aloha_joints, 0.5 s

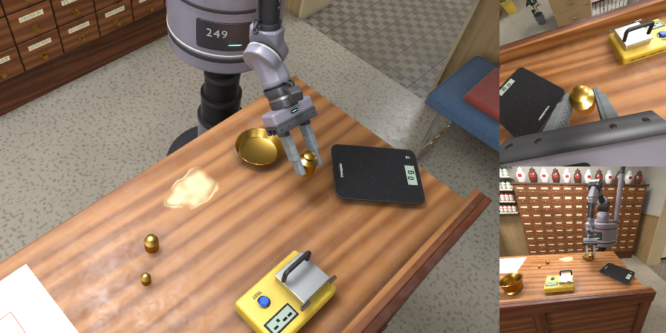R joints -13 54 113 136 38 1, 564 208 971, 53 44 -72, 64 -77 0, 40. Torso joints 287. Camera 1257 14 1835, -62 6 -79, -1 100 8
[-0.233, 0.944, 1.975, 2.371, 0.664, 0.010, 0.37, 0.287]

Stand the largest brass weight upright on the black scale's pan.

[-0.439, 1.010, 1.828, 2.321, 0.597, 0.121, 0.27, 0.287]
